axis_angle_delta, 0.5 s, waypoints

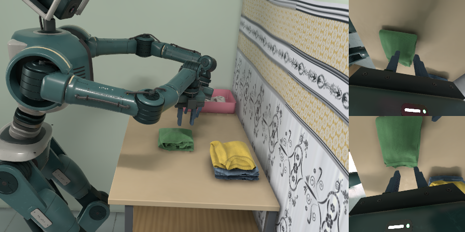R 499 42 116, -3 12 -99, 98 20 -1, 37. L 536 165 106, -26 -21 -94, 96 -20 -22, 37. Base. Camera 348 -1245 646, 8 93 -37, 100 -6 6

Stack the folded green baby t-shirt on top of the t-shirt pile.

right position: 3.3 1.6 -4.7; rotation: 0.02 0.62 -0.78 18.1
left position: 0.0 0.0 -3.8; rotation: -0.29 -0.04 0.96 9.4
base: 0.0 0.0 0.0
